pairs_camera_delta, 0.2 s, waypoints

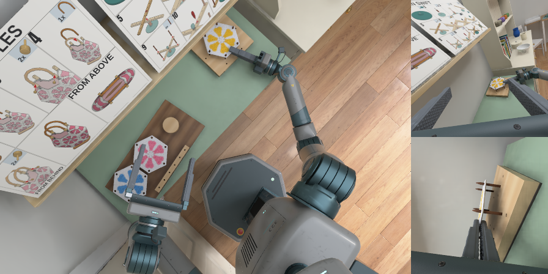R 116 -379 1157, -91 -42 7, 4 7 100, 4. L -103 52 722, 19 -92 34, 93 28 25, 128. Camera 1201, -1 -5 -100

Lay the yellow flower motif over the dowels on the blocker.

R: position x=+0 y=+1 z=+5 rotation rx=-1.8 ry=+1.6 rz=+0.0 grip=-4 | L: position x=+0 y=+0 z=+0 rotation rx=+0.1 ry=+0.0 rz=+0.0
